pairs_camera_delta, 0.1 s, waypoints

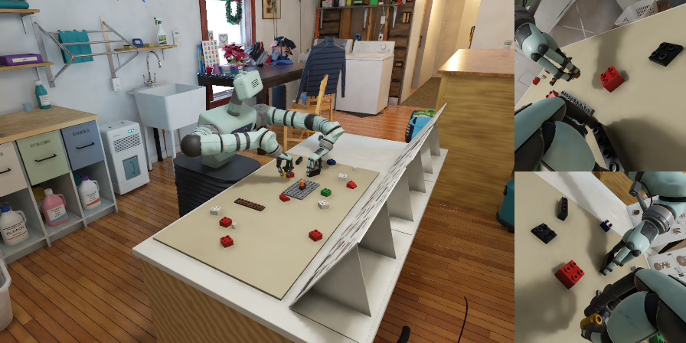R 118 7 1424, 2 91 42, 91 -19 36, 7, tips 12 28 104, 20 46 106, 5 49 105. L 263 -1 1506, 2 91 42, 81 -26 52, 39, tips 12 -6 105, 13 -77 107, 5 -38 53. Base. Camera 1459, -2 -91 -41

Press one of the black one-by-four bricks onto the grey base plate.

R: position x=+31 y=+1 z=-23 rotation rx=+0.5 ry=+13.9 rz=+5.7 grip=-7 thumb thumb_x=+2 thumb_y=+18 thumb_z=-7 index index_x=-2 index_y=-9 index_z=-4 middle middle_x=+0 middle_y=-9 middle_z=-4 | L: position x=+0 y=+0 z=+0 rotation rx=+0.1 ry=-0.5 rz=-0.2 grip=-15 thumb thumb_x=+3 thumb_y=-16 thumb_z=-1 index index_x=+0 index_y=+16 index_z=+0 middle middle_x=+0 middle_y=+0 middle_z=+0 | base forward=+0 left=+0 turn_left=+0.0
